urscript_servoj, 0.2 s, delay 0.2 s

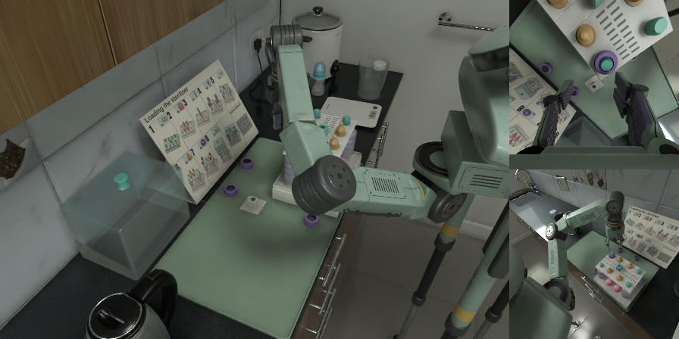R joints -44 112 58 102 58 113 68, 611 -93 1103, -1 0 -100, -65 76 0, 62. Torso joints 616. Base. Camera 461 786 1701, 20 -75 -64, -97 -24 -2
servoj([-0.7685, 1.9608, 1.0127, 1.7856, 1.0180, 1.9771, 1.1856])
rq_move(123)
set_torso([0.616])
set_base([0.000, 0.000, 0.0000])

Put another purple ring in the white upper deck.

servoj([-0.7161, 1.9320, 1.1846, 1.6254, 1.1666, 1.9099, 1.6338])
set_base([0.000, 0.000, 0.0001])
